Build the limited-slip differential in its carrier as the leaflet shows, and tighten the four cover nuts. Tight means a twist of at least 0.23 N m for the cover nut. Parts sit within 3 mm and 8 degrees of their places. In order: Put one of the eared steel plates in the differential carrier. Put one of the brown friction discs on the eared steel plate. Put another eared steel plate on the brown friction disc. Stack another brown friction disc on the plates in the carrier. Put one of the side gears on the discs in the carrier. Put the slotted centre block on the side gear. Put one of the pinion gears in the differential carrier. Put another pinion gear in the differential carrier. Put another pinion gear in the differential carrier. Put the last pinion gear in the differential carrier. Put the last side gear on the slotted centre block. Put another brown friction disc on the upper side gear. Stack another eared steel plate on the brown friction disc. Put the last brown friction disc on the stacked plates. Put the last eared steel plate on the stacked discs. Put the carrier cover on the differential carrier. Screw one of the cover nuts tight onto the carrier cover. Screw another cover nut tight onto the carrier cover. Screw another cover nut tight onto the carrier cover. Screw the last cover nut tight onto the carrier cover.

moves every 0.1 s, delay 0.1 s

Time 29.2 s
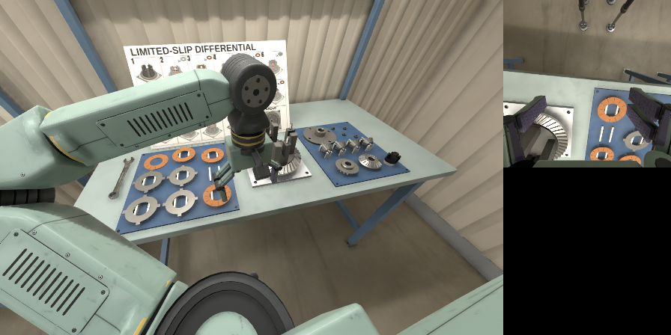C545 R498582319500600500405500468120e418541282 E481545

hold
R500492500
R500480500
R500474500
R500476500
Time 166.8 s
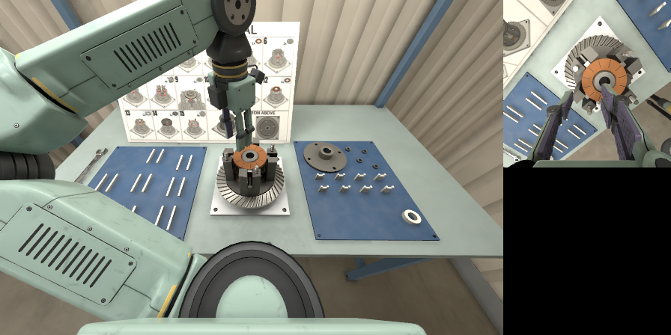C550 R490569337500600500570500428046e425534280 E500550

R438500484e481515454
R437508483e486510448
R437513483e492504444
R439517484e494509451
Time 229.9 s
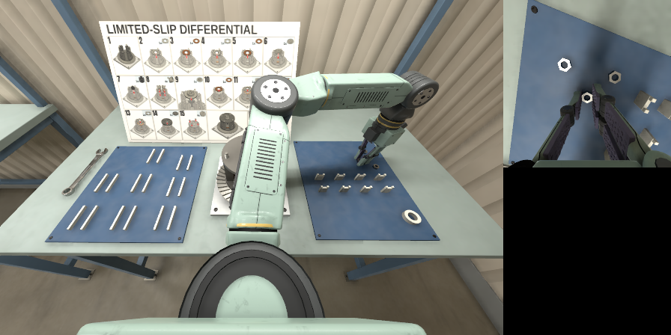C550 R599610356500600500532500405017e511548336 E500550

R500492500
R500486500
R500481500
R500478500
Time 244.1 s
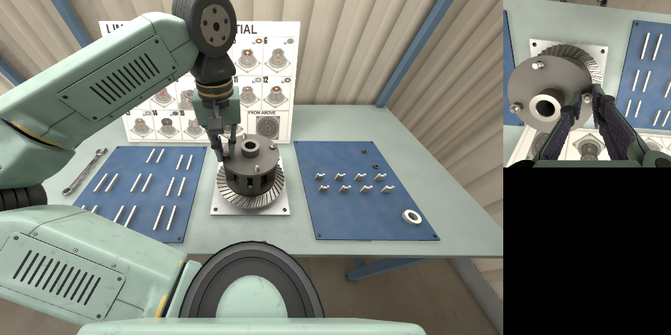C550 R484573328500600500400500503017e419543274 E500550

R499500500500539500500
R500500500500525500510
R500500500500510500500
hold
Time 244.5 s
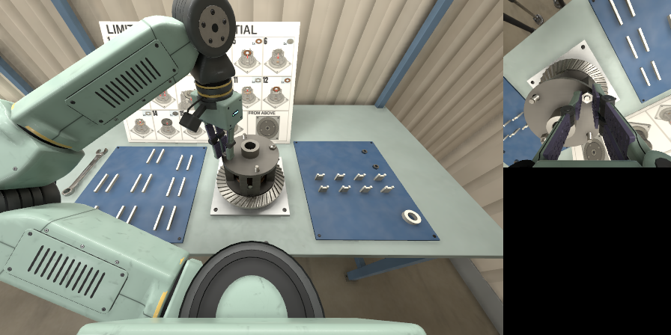C550 R484573328500600500418500557017e418548277 E500550

hold
R500500500500500500500
hold
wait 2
R500500500500477500500e503483487
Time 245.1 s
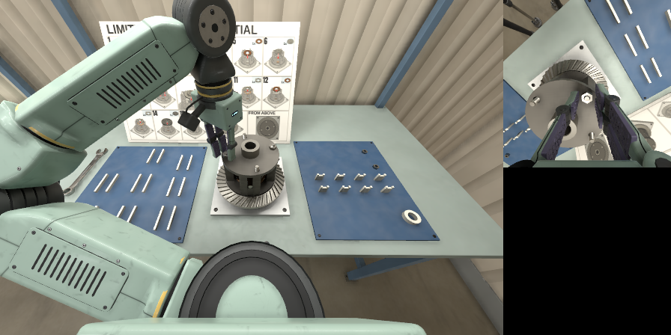C550 R484573328500600500419500559027e418548278 E500550

R500500500500454500500
R500499500500444500500
R500500500500443500500e504484487
R500500500500443500500e501495496
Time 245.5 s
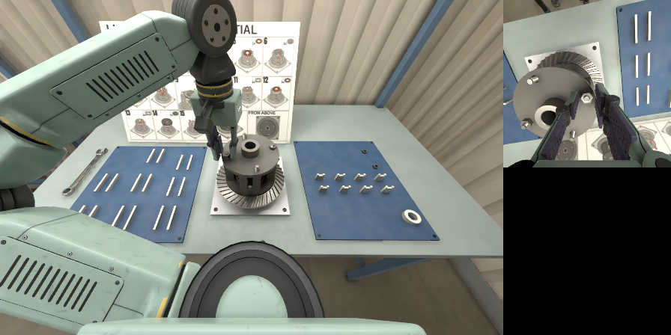C550 R484573328500600500400500510027e420538270 E500550

R500500500501444500500e500501500
R500500500501443500500e499503501
R500500500500444500500e500501500
R500500501500443500500e500500501
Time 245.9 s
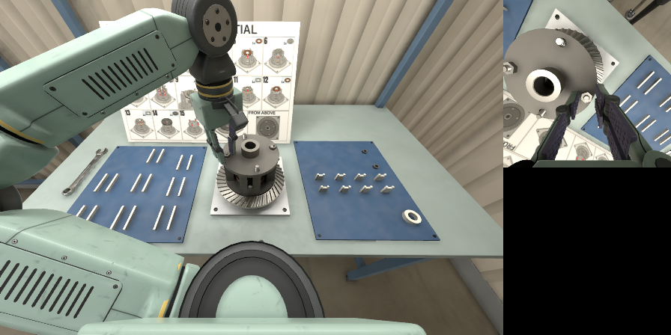C550 R484573328500600500426500433027e420538269 E500550

R500500500500443500500e500499499
R500500500500442500500e499500500
R500500500500443500500e500499499
R500500500500443500500e500501500
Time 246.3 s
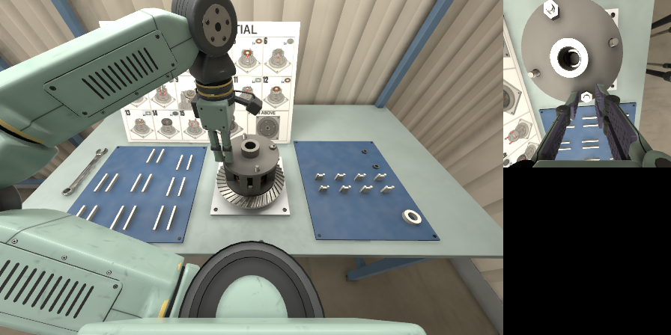C550 R484573328500600500490500400027e420537269 E500550

R500500500500443500500e499503501
R500500500500443500500e499501500
R500500500500444500500e499501501
R500500500500444500500e500499499
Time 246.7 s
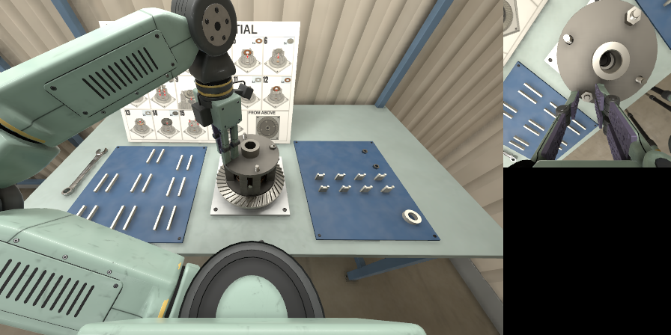C550 R484573328500600500568500426027e420537269 E500550

R500500500500442500500e500500500
R500500500500442500500e500500499
R500500500500442500500e500500500
R500500500500443501500e500501501
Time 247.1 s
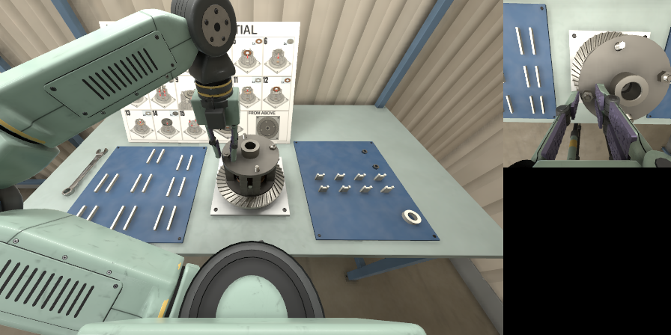C550 R484573328500600500599500511027e420538269 E500550

R500500500500443501500e500500501
R500500500500443500500e500499499
R500500500500445500500e500498498
R500500500500453500500e499503501
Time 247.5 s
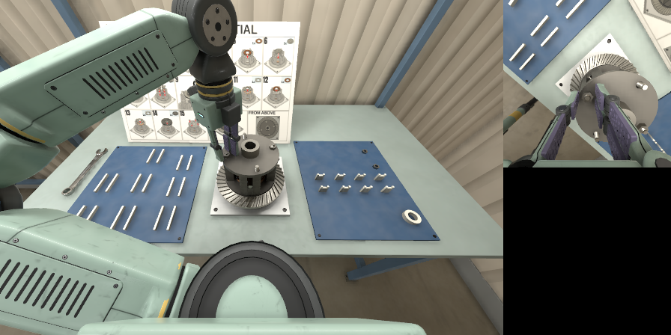C550 R484573328500600500559500581027e420537269 E500550

R500500500500465500500e500499499
R500500500500480500500
hold
hold
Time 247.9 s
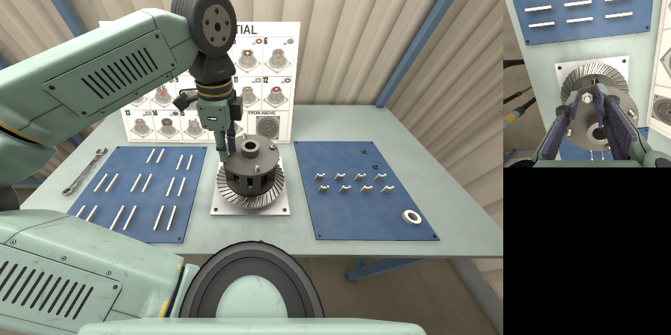C550 R484573328500600500510500600027e421536269 E500550

hold
R500500500500500500485
hold
hold
